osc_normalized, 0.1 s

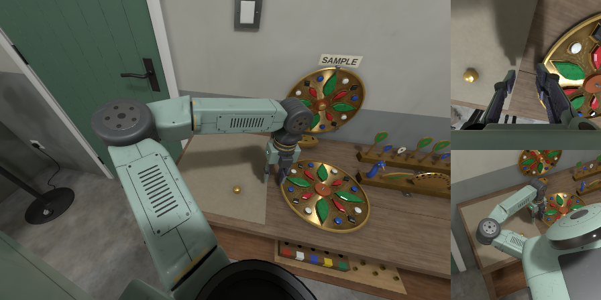R 625 26 833, 1 0 -100, 46 -89 1, 39. Base. Camera 231 34 1308, 65 29 -70, 41 -91 0

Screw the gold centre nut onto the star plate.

[-0.085, 0.111, 0.002, -0.002, 0.003, 0.085, 0.34, 0.000, 0.000, 0.000]
